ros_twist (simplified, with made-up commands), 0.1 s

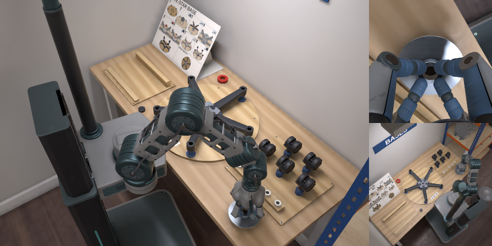R 345 -348 39, 1 0 -100, -31 95 0, 22, tips 0 -21 154, 21 0 155, 0 20 155, -20 0 155. Base. Camera -83 -820 1130, 27 63 -73, 91 -41 -1

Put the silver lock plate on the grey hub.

twist: {linear: {x: 0.051, y: 0.265, z: 0.088}, angular: {x: 0.00, y: 0.00, z: 0.00}}
gripper: {position: 0.008}
thumb: {thumb_x: 0.000, thumb_y: 0.000, thumb_z: 0.000}
index: {index_x: 0.000, index_y: 0.000, index_z: 0.000}
middle: {middle_x: 0.000, middle_y: 0.000, middle_z: 0.000}
ring: {ring_x: 0.000, ring_y: 0.000, ring_z: 0.000}
cmd_vel: {linear: {x: 0.000, y: 0.000}, angular: {z: 0.00}}
